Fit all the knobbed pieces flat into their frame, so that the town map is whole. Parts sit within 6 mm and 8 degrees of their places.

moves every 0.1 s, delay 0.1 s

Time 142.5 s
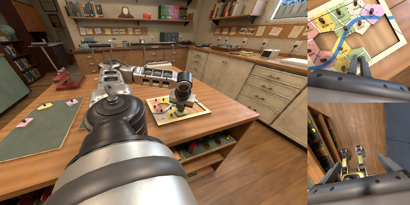C535 R575520212500600500530500405110e561482143 L538591361515593534591500458010e457534351 E572535

L500507500
L500506499
L500504499
L500503499
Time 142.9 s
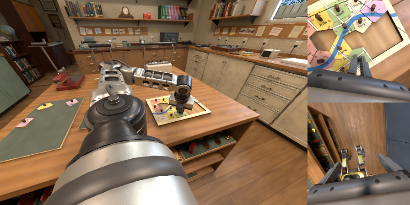C535 R575520212500600500530500405110e561482143 L538594361515593534591500458010e458534351 E572535

hold
L500501500
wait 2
L500501500500499500514
hold
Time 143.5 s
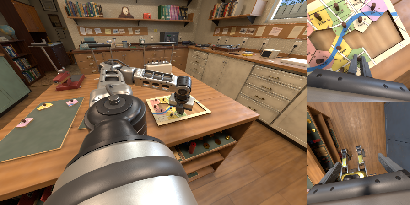C535 R575521212500600500530500405110e561482143 L538594361516593534591500458010e458534351 E572535

hold
hold
L500497500
L500493500
L499488501
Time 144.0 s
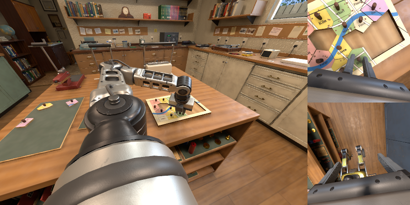C535 R575520212500600500530500405110e561482143 L538594361515593534591500459024e458534351 E572535

L496483502
L490482505500498500500
L482485510499495500500e483504491
L473489516499493500500e477507488
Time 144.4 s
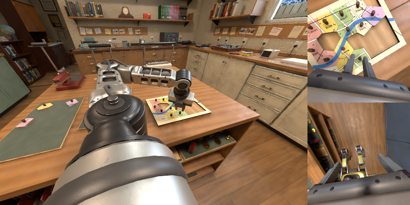C535 R575520212500600500530500405110e561482143 L535588362515593534592500460024e455534350 E572535

L463493521499491501500
L457497523498490501500
L455499525498489501500
L455500526499489501500
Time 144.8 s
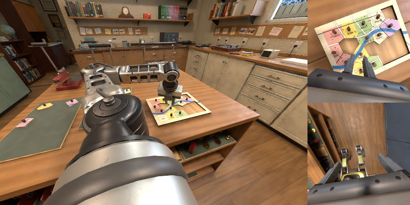C535 R575520212500600500530500405110e561482143 L520584370510594533596500472024e443537343 E572535

L455501526499489500500e478507480
L454500526498489500500
L454500525498489500500
L455500525499489501500
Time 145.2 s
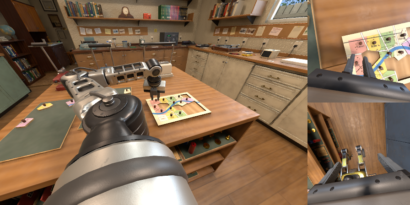C535 R575520212500600500530500405110e561482143 L500584382504595532599499489024e432539334 E572535

L455500525498489501500e489501488
L454500525498489500500e492503490
L454500525499489500500e494503492
L455500525499489500500
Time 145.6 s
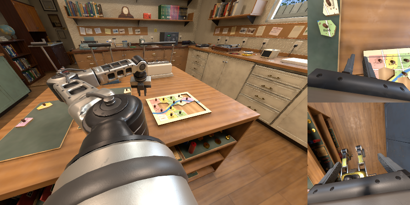C535 R575520212500600500530500405110e561482143 L480584393499596529600499506024e427539328 E572535

L455500525498489500500
L458501524498490500500
L463504521499491500500
L470505517500492500500
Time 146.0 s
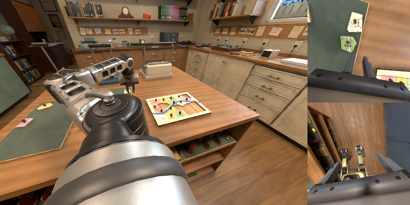C535 R575521212500600500530500405110e561482143 L460585404495596526598499522024e427538328 E572535

L478506512500494501500
L486506508500497501500
L493505504500499500500e502506502
L497504502500499500500e501504501
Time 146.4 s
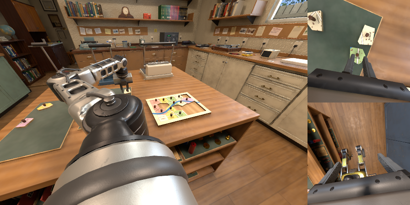C535 R575521212500600500530500405110e561482143 L450587410492597524595500531024e428538329 E572535

Le500500500
L500501500
hold
hold
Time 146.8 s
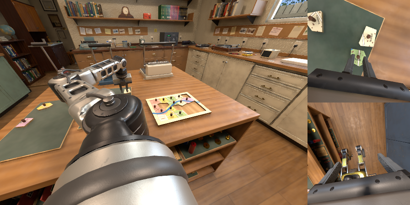C535 R575520212500600500530500405110e561482143 L449588410492597524595500531024e428539329 E572535

hold
L500505500
L500511500
L500513500
L500513500
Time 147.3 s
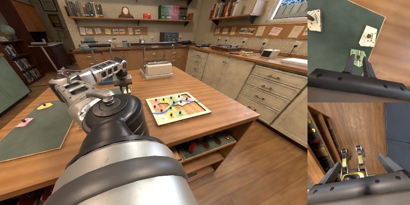C535 R575520212500600500530500405110e561482143 L449590410492597524595500531024e428539329 E572535

L500510500500501500500
L500506500
hold
hold
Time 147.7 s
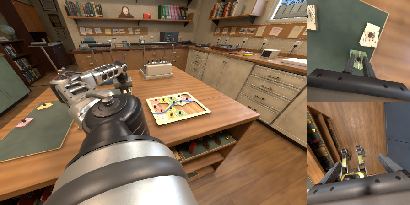C535 R575520212500600500530500405110e561482143 L449595410492597524595500531024e428540329 E572535

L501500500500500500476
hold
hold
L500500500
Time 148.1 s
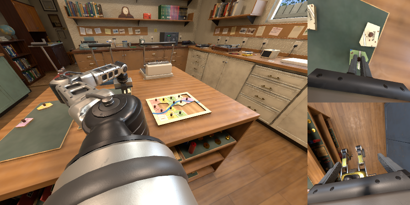C535 R575520212500600500530500405110e561482143 L449595410492597524595500531010e428540329 E572535

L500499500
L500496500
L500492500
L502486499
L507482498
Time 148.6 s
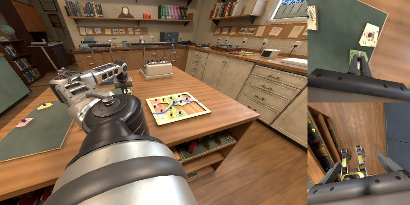C535 R575520212500600500530500405110e561482143 L449593410492597524595500531010e428540329 E572535

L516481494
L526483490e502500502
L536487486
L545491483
